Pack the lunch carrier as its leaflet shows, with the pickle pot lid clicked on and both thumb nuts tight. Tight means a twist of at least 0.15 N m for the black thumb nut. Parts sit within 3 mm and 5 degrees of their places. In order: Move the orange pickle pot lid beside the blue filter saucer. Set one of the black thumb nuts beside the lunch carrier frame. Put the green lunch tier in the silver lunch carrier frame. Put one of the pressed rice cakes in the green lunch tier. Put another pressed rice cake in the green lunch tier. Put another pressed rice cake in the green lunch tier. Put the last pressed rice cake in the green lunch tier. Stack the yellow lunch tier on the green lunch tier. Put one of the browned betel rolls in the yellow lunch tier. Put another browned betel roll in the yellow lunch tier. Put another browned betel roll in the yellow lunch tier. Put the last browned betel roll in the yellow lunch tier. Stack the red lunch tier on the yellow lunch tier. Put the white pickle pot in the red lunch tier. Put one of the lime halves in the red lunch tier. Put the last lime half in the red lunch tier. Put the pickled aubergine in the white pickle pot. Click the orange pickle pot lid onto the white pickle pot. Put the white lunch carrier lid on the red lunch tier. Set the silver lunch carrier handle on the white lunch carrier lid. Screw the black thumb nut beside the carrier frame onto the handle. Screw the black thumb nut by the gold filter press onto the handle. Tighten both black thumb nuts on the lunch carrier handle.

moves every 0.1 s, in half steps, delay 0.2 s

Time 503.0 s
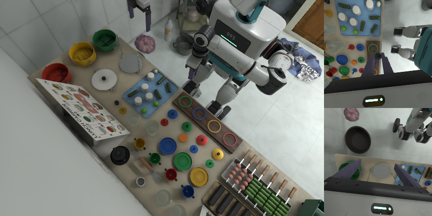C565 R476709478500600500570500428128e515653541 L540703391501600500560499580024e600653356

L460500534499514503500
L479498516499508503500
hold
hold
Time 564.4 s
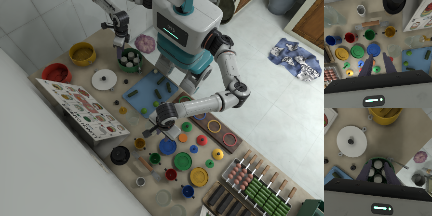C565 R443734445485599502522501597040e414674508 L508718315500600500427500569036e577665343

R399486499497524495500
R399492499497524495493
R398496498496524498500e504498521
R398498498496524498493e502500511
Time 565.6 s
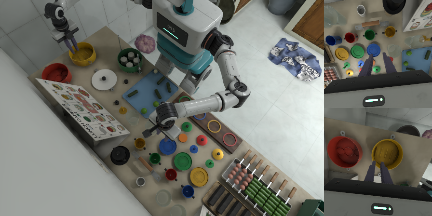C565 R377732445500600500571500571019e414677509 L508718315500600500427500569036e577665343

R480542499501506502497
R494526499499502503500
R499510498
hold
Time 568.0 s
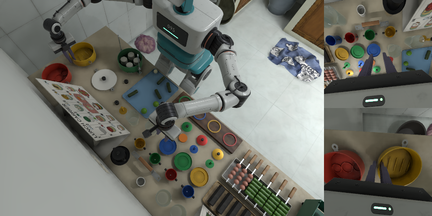C565 R370753445500600500576500565005e413684507 L508718315500600500427500569036e577665342

hold
R500474500
R502444499
R508416497
R515402497
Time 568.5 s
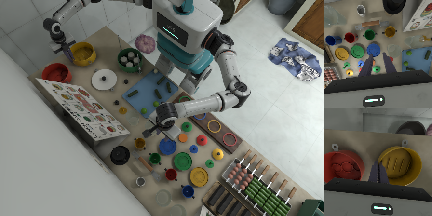C565 R370749445500600500576500565005e413682507 L508718315500600500427500569036e577665342

R527398497e502460496
R537402495e506460501
R551410493e504464499
R561418491
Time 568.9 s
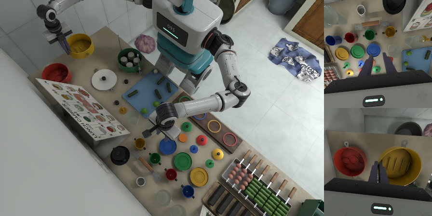C565 R375728444499600500576501565005e414674507 L508718315500600500427500569036e577665343

R572428489
R582438487e507468503
R589448487501498497500e508462502
R594458486e511458502
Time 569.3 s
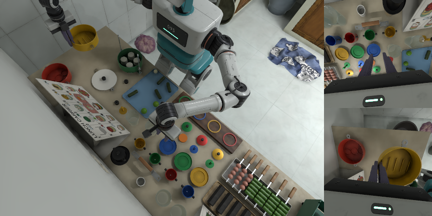C565 R389711442499600500576501565005e415667508 L508718315500600500427500569036e577665343

R600468484e510466501
R602476483e507474493
R603484482
R604488484
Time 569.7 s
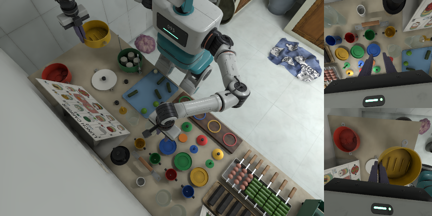C565 R410702438499600500575501566005e417660509 L508718315500600500427500569036e577665343

R604492484
R602498483
R593516484e506482472
R578532487501498497500
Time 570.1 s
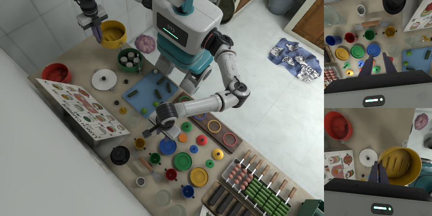C565 R432700435499600500575501566005e418656504 L508718315500600500427500569036e577665343

R545542492
R517544496
R502528499
hold
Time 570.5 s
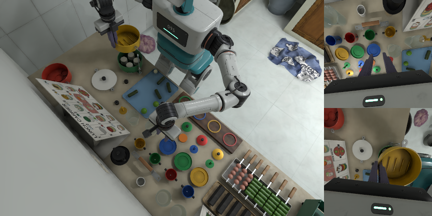C565 R446707433499600500575501566005e418656501 L508718315500600500427500569036e577665343

R502500499
hold
hold
R500498500502500499500
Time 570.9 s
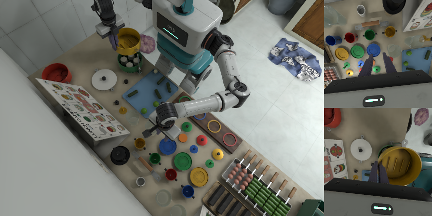C565 R446709433500600500575500566005e418657501 L508718315500600500427500569036e577665343

hold
hold
hold
hold
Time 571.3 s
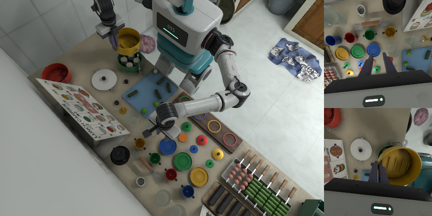C565 R446709433500600500575500566005e418657501 L508718315500600500427500569036e577665343

R501516502
R501532502502500499500
R500530500
R500522500501500497500
R500516500
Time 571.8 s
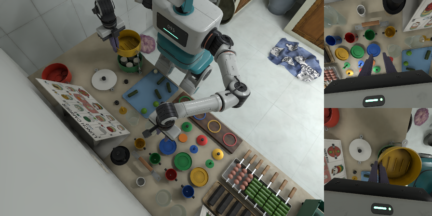C565 R446715433500600501575499566005e417659501 L508718315500600500427500569036e577665343

R501512502
R501506502
hold
hold
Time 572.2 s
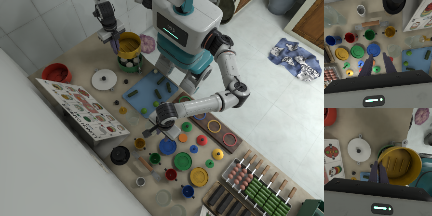C565 R446717433501600500575499567005e416661501 L508718315500600500427500569036e577665343

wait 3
R500522500
R500548500e496516501
R500560500e496518501
R500558500e494522502
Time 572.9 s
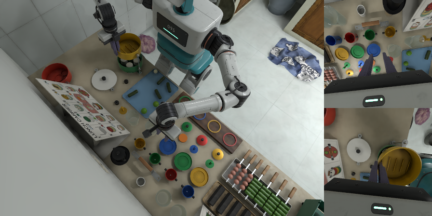C565 R446723433501600500575499566005e416663502 L508718315500600500427500569036e577665343

R501554502500500500500e496518498
R501546502e496518498
R500534500
R500522500
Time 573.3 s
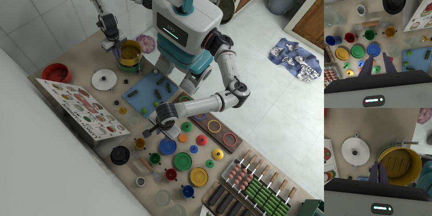C565 R446735433500600500575500566005e415667501 L508718315500600500427500569036e577665343

R500510500
R501502502500500500512
hold
R500500500
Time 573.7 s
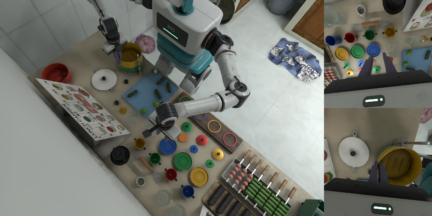C565 R446738433500600500575500566005e414669501 L508718315500600500427500569036e577665343

hold
hold
hold
hold
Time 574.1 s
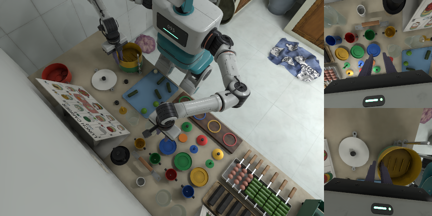C565 R446738433500600500575500566017e414669501 L508718315500600500427500569036e577665343

hold
R500470500
R503440498500502500517
R526436481498504501500
R550448463499506503500e515456442
R570468447501508502500
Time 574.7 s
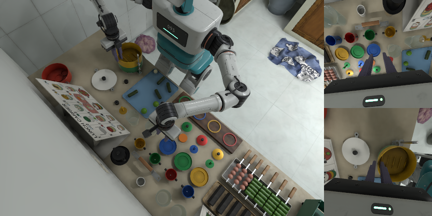C565 R448728431500600499576500565017e415665499 L508718316500600500427500569036e577665343

R581486437499510503500
R584498438498510501500
R580500440498508501500e539476410
R582504439498508501500e548478409
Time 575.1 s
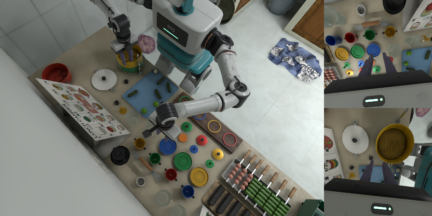C565 R465724419498600500580502560034e421657479 L508718315500600500427500569036e577665343

R584508435497510502500e553484410
R586516434497510502500e559494411
R584522435496510501500e565498417
R582534439496510501500
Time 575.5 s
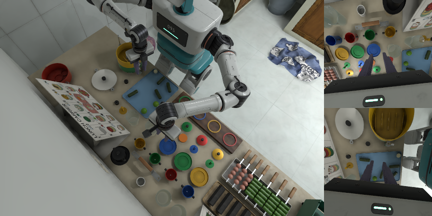C565 R483726405496600499584504554034e433653458 L508718315500600500427500569036e577665343

R575548443497510502500
R560566453497510502500
R542578465496508501500
R521572481497506499500e521528474
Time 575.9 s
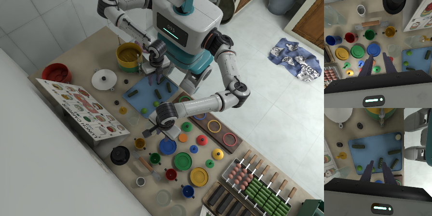C565 R500736392494600498588506547034e448657442 L508718315500600500427500569036e577665343

R507556493
R499528498
R498508501
hold
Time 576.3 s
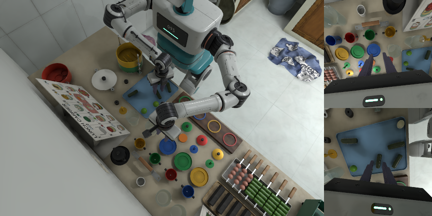C565 R503748390494600498589507544034e451662438 L508718315500600500427500569036e577665343

R500500500
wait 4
R502522499
R502542499
R502542499
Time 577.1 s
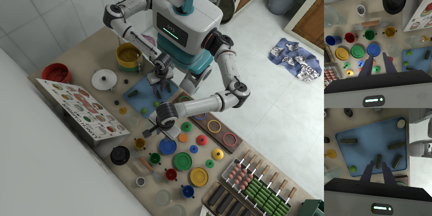C565 R503749390494600497589507544034e451663438 L508718315500600500427500569036e577665343

R500528500
R500514500
R500506500
hold
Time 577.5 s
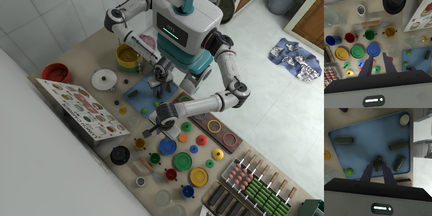C565 R503757390494600498589507544034e451667436 L508718315500600500427500569036e577665343

R500500500500500500482
hold
hold
hold
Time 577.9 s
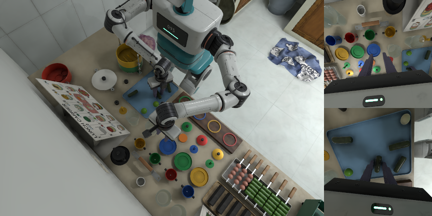C565 R503757390494600497589507544033e451667436 L508718315500600500427500569036e577665343

hold
hold
R500472500
R498444501500498500500
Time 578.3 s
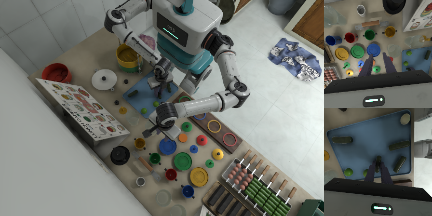C565 R503757390494600497589507544018e451667436 L508718315500600500427500569036e577665343

R496422505500494500500e493456519
R491408508500492500500
R484402515500494500500
R477406523500494500500
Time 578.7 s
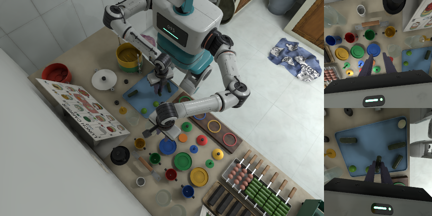C565 R502743390494600497588507547018e449659440 L508718315500600500427500569036e577665343

R466412532500492500500
R455420541501492502500e466460554
R446432550503492501500e459468561
R441444556502494499500e451480568
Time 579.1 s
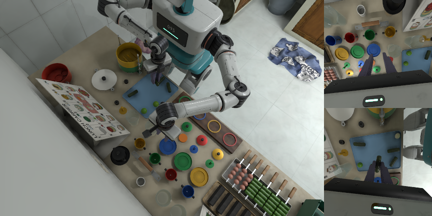C565 R496723396494600496585507552018e443650450 L508718315500600500427500569036e577665343

R434458563502494499500e447492576
R429470566501492502500e447500580
R429482566501492502500e450508581
R429490566503494501500e454514583
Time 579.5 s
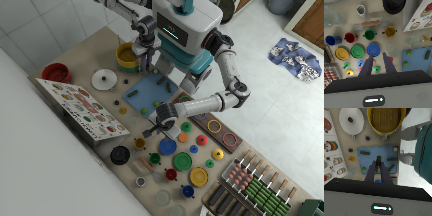C565 R482711409495600495582507556018e431647467 L508718315500600500427500569036e577665343

R432496564503494501500
R435504562503494501500
R434514563503494501500
R431526562501494502500
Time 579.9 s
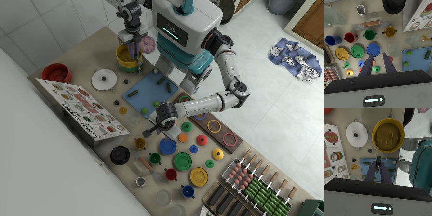C565 R467709424495600495579507561018e421652486 L508718315500600500427500569036e577665343

R440546554501494502500
R458562542503494501500e484538563
R478560522
R493546507500498500500
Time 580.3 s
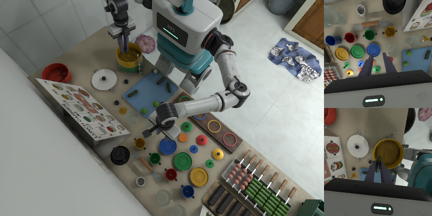C565 R454717436495600495576507565018e416662503 L508718316500600500427500569036e577665343

R498526501
hold
hold
hold
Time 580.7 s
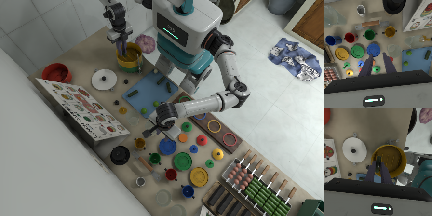C565 R452726438495600495575507566018e415665505 L508718315500600500427500569036e577665343

hold
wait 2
R501520502
R501540502501500502500
R501552502
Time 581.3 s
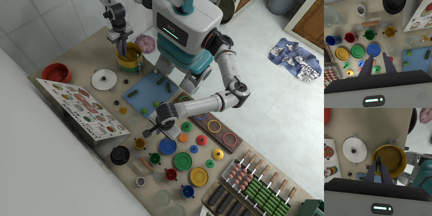C565 R452727438495600495575507566018e415665505 L508718315500600500427500569036e577665343

R500554500
R500544500
R501530502
R500522500
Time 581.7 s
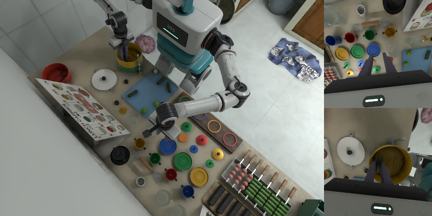C565 R452738438494600496575507566018e414670504 L508718315500600500427500569036e577665343

R500518500
R500510500
R500502500500500500508
hold
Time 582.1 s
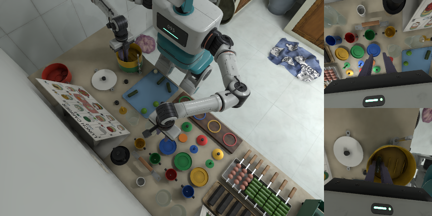C565 R452742438494600496575507566018e414672504 L508718315500600500427500569036e577665343

hold
hold
hold
hold
hold
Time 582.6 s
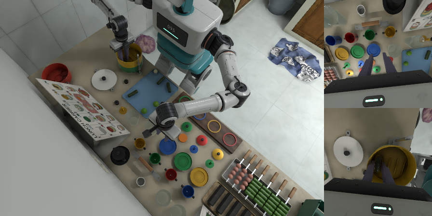C565 R452742438494600496575507566026e414672504 L508718315500600500427500569036e577665343

hold
R500472500
R500440500500500500540
R503420491500500500540e508458494
R507418474502500499540e510454472
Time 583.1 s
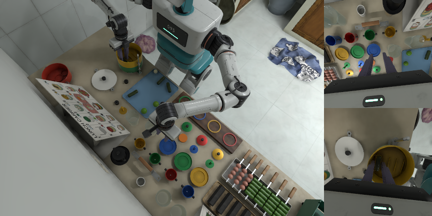C565 R452735438494600496575507566026e414670504 L508718315500600500427500569036e577665343

R516444441502502499540e510462436
R525478414501504497540e515474406
R528498408502506496534
R525504411
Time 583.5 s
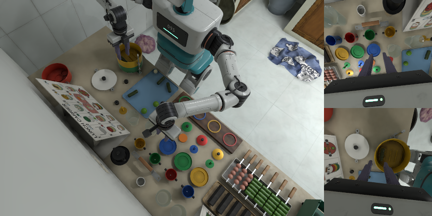C565 R455723426496600497576506565065e417661491 L508718315500600500427500569036e577665343

R528512408501504497500
R529520402501506497500
R527538403499506498500e537512414
R524556412499506498500
